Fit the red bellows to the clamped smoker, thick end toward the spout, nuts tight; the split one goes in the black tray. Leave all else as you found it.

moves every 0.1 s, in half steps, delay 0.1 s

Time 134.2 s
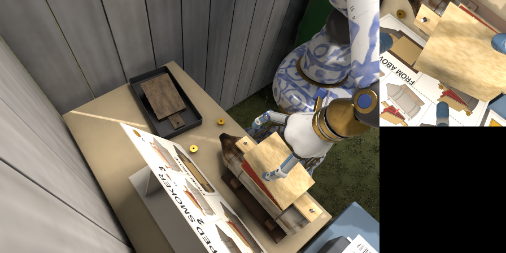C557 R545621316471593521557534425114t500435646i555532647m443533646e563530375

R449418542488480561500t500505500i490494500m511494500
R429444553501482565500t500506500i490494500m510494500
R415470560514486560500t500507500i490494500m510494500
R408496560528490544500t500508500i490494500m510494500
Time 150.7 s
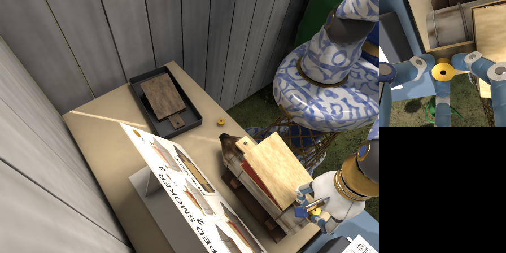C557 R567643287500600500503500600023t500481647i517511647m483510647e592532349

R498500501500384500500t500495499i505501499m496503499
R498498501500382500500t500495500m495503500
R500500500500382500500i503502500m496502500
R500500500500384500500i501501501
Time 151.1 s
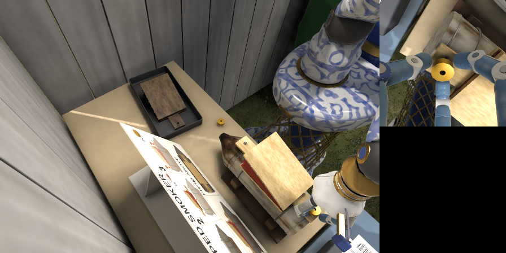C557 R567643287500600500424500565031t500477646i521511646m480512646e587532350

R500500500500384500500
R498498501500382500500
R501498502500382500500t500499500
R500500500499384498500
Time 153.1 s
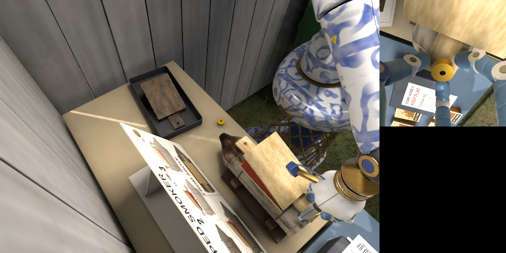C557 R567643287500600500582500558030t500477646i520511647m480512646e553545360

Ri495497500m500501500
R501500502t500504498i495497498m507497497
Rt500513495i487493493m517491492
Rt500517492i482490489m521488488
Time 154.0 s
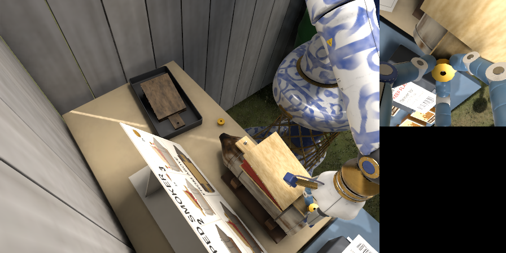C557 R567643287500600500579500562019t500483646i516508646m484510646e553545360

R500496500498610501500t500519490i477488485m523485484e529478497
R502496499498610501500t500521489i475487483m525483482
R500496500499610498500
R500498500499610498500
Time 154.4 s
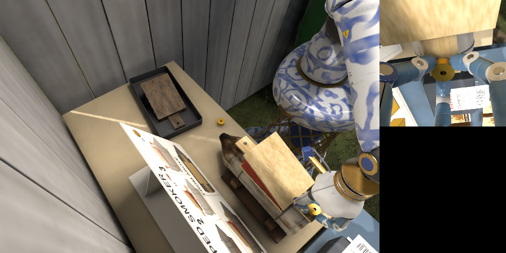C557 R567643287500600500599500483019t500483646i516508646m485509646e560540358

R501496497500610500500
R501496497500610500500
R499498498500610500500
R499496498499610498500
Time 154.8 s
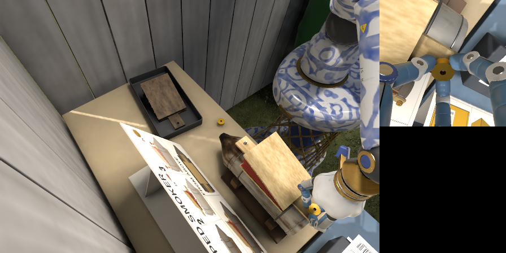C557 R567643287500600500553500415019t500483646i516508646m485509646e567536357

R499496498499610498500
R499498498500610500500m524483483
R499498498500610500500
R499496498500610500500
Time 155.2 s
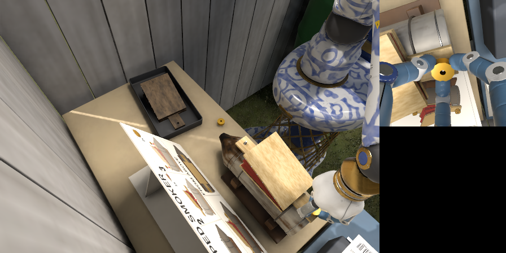C557 R567643287500600500472500404019t500483646i516508646m485509646e574534355

R499496498500610500500
R499498498500610500500
R500498500500610500500
R500498500500610500500e521494495
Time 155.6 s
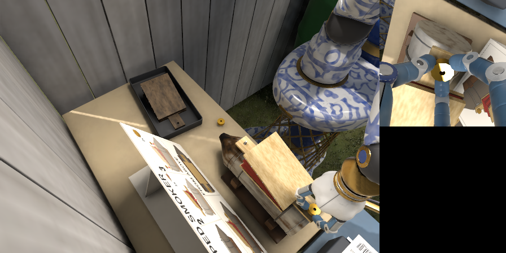C557 R567643287500600500410500457019t500483646i515508646m484508646e580533353

R500498500500610500500
R500498500500610500500
R500498500500610500500
R500498500500610500500
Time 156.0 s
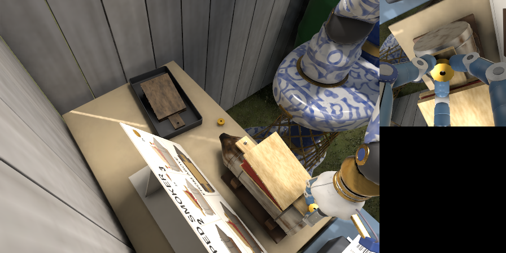C557 R567643287500600500408500539019t500483646i515508646m484508646e585532351

R500498500500610500500
R500498500500610500500
R500498500500610500500
R502498499502608499500
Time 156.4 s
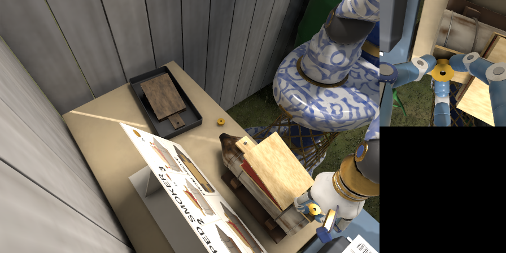C557 R567643287500600500467500595019t500483646i515509646m484508646e591532349

R502498499502584499500t500511495i487493494m513491493e533504487
R502498499501540502500t500499500i499500500m500499500
R503498501501484502500i501500500m499500500e514502495
R500500500500426500500t500498500i500500499m498500500
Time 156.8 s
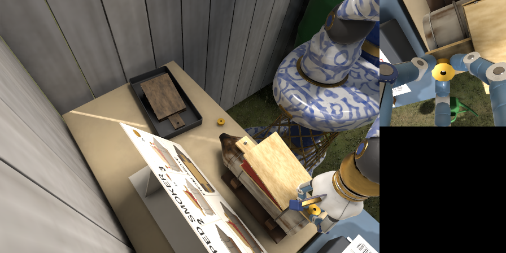C557 R567643287500600500526500597020t500483646i516509647m484509647e596533347

R500500500500392500500t500498500i501500499
R500500500498382501500t500497500i501500499m498501500
R501500502498382501500t500494500i505502500m496504500
R500498500500384500500i506503500m496504499
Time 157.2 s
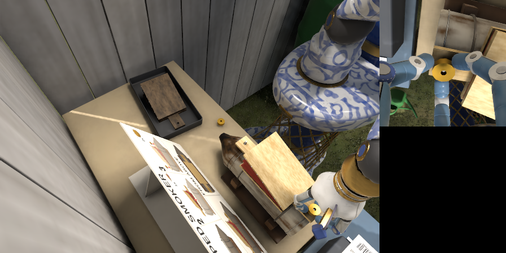C557 R567643287500600500457500590025t500480647i518510646m481509647e593532348

R500498500500384500500i504502500m498502500
R498500501498382501500m499501500
R498500501498382501500
R500500500500384500500i499500500
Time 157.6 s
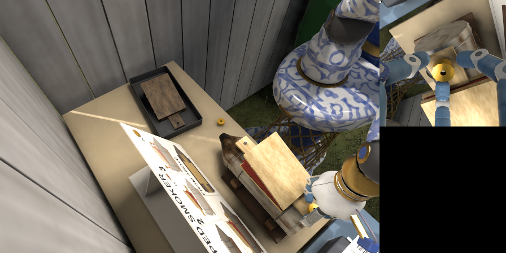C557 R567643287500600500403500523035t500475647i523513646m478513647e588532350

R500500500501384502500
R500498500500384500500
R500498500500384500500
R498500501500384500500
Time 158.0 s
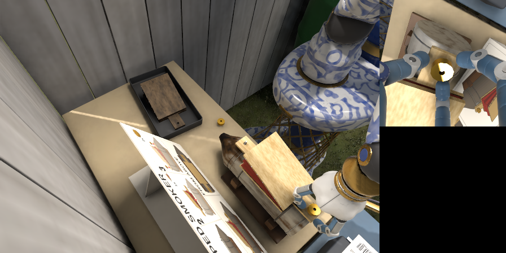C557 R568643287500600500421500439035t500475647i522513646m478513647e582532352

R501500502500382500500
R500500500500382500500
R498500501501384502500
R500500500501384502500
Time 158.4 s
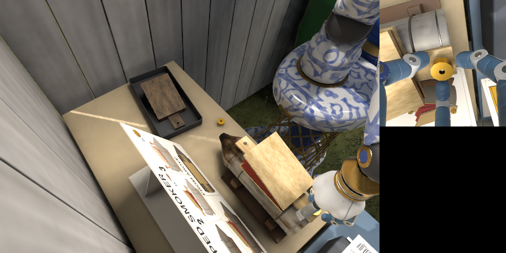C557 R567643287500600500499500400035t500475647i522513646m478513647e576533354

R500500500500384500500
R500500500500384500500
R500500500500384500500e462514511
R500500500500384500500
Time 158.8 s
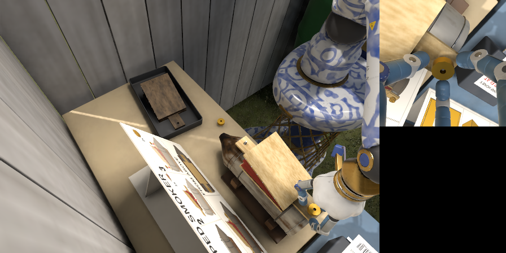C557 R567643287500600500577500436035t500475647i522513646m478513647e569535356

R498500501500384500500t500506500i496497500m505497500
R501500502500384500500t500511500i491494500m509495500
R500498500500410500500t500503499i497498499m505497498
R500500500500456500500t500510495i487493494m514492493
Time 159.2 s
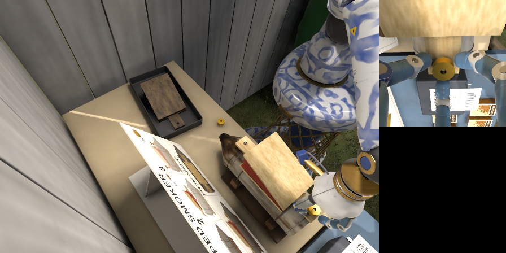C557 R567643287500600500598500520026t500480647i519511646m481511647e561539358

R500500500t500516491i480488487m521488487
Rt500520490i475485484m525486484
hold
hold
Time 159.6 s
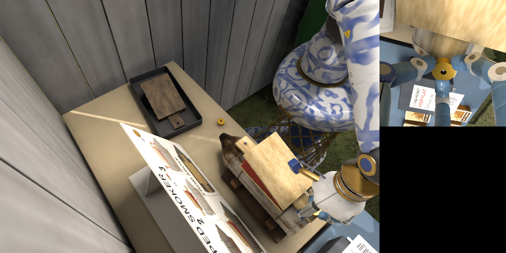C557 R567643287500600500592500538019t500483645i515510645m485508645e559540358

hold
R500496500
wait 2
R501496502500546500500
R501496502500594500500
R501498502500608500500
R501498502500610500500
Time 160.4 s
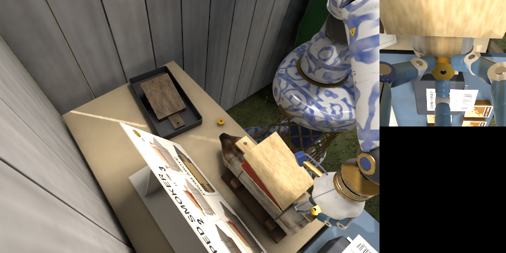C557 R567643287500600500600500504019t500483645i516509645m485509645e563538357

R500496500500610500500
R500496500500610500500
R500498500500610500500
R500498500500608500500
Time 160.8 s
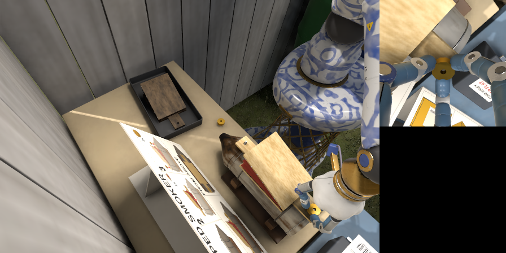C557 R567643287500600500570500428019t500483645i516509645m485509645e570535356

R500496500500608500500
R502498499499610498500
R502498499499610498500
R502498499500610500500i476488485
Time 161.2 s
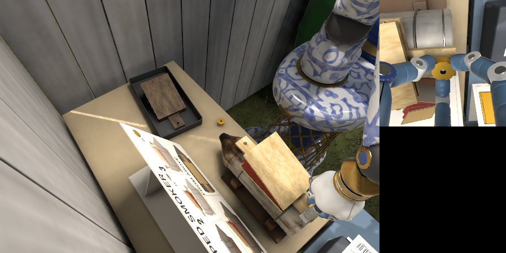C557 R567643287500600500494500400019t500483645i516509645m485508645e576533354

R502498499500610500500
R502498499500608500500
R500498500500608500500
R500498500500610500500
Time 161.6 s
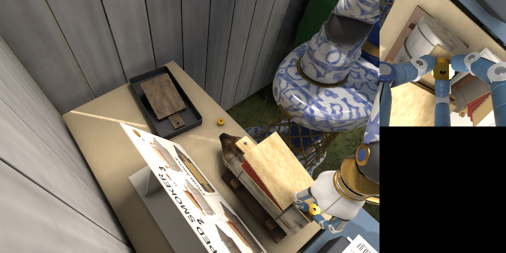C557 R567643287500600500422500438019t500483645i515509645m485508645e582532352

R500498500500610500500
R499498498500608500500
R499498498500608500500
R500498500500610500500
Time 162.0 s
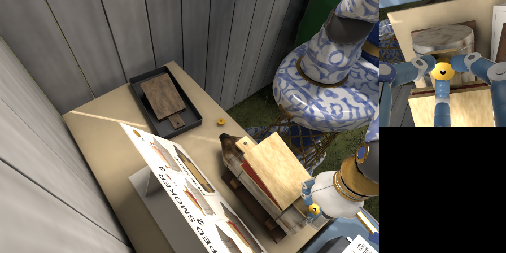C557 R567643287500600500401500516019t500483645i515509645m485508645e588532350

R500498500500610500500e518500495
R500498500500610500500
R500498500500610500500
R500498500502608499500
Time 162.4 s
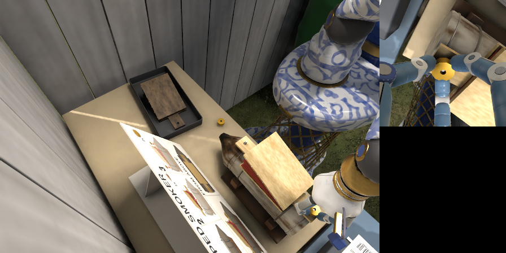C557 R567643287500600500447500585019t500483645i515510645m485508645e593532349

R500498500502608499500
R500500500500602500500t500514493i482490489m519490489e537508487
R500500500501564502500t500505498i493496497m507496497
R500498500501514502500t500499500i501500500m499500500e520504491
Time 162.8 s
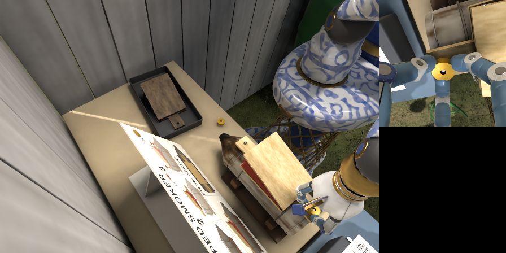C557 R567643287501600500525500597019t500483645i515510645m485509645e599533346

R500498500500454500500t500499500i500501500m499500500
R501500502500406500500t500498500i501501500m499500500
R498500501500386500500t500498500i501500500m499501500
R500500500498382501500t500497499i503501499m497502499
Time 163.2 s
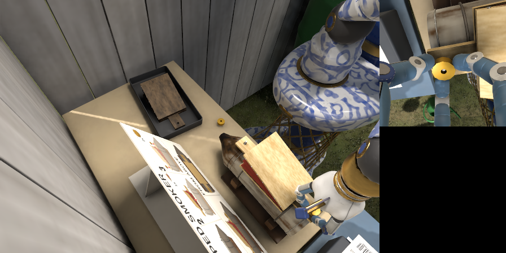C557 R567643287500600500498500600024t500480646i517512646m483509646e599533346

R500500500498382501500m497502499
R498498501500382500500t500498500
R500498500500384500500t500498501i501500501m498502501
R500498500500384500500t500498501i501500501
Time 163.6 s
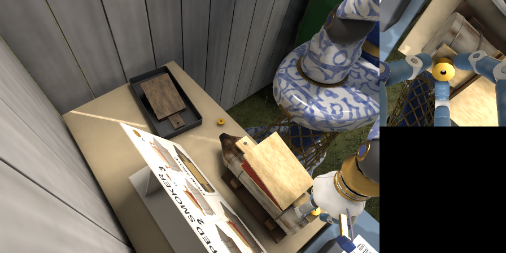C557 R567643287500600500420500560029t500478645i520512645m480511645e593532348

R500500500500384500500t500498501i501500501
R500500500500384500500i501500501
R498500501500382500500m499501500
R498498501500382500500t500499500i501500500
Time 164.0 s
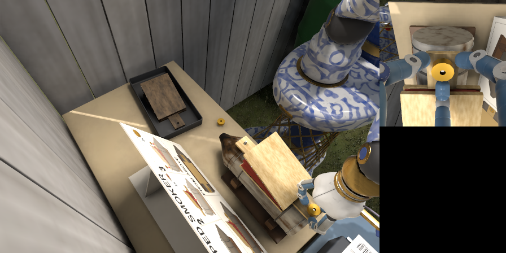C557 R567643287500600500403500476033t500476646i521512646m479512646e588532350

R500500500500384500500
R500500500500384500500
R500500500500384500500
R500500500500384500500
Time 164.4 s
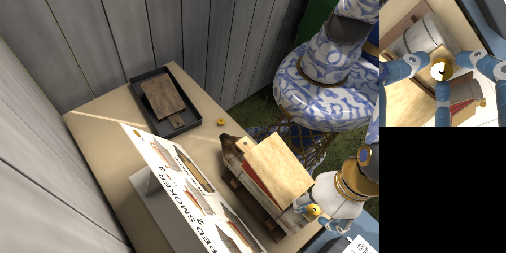C557 R567643287500600500458500409035t500475646i522512646m478513646e582532352

R500500500500384500500
R501500502500384500500
R501498502500384500500
R498498501500384500500t500502500i498499500m502499500
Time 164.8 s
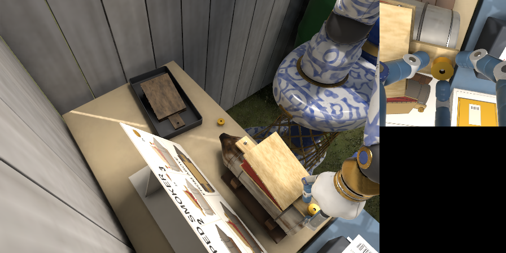C557 R568643287500600500544500410035t500475646i522512646m478513646e575533354

R498500501500382500500t500508500i493496500m506496500
R500500500500390500500t500504500i497499500m503498500
R500500500500434500500t500506498i492496497m508495497
R500500500500478500500t500502500i498499500m501499500
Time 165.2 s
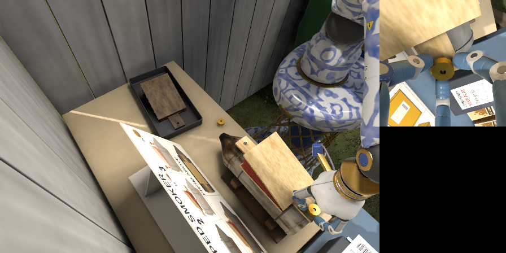C557 R567643287500600500597500476025t500480647i518510647m481511646e569535356

Rt500504501i501500501m503498501
Rt500504499i495496498m505497498
R500500500500508500500t500510494i485491491m514492492
R500500500500546500500t500513492i481489488m518490489
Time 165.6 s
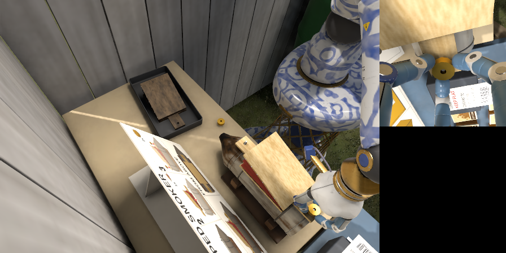C557 R567643287500600500599500486023t500482647i517510647m483509647e568536356

R500498500500588500500i482490489m517491490
R500496500500606500500t500513493i481490489m517490489
R500496500500610500500t500515492i479489487m519488488
R500498500500610500500t500517491i476488485m521487486
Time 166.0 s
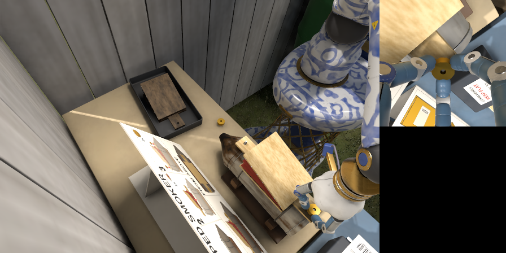C557 R567643287500600500577500436020t500483645i516509645m485509645e572534355

R500496500500610500500t500518490i475488484m522486485
R500496500500610500500
R500498500500608500500
R500496500499608498500
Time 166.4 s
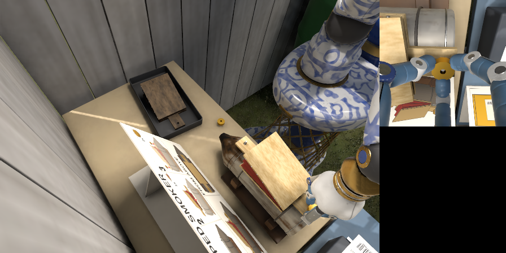C557 R567643287500600500504500400019t500483645i516508645m485509645e579533353

R500496500499610498500
R500498500500610500500
R500498500500608500500
R500496500500610500500
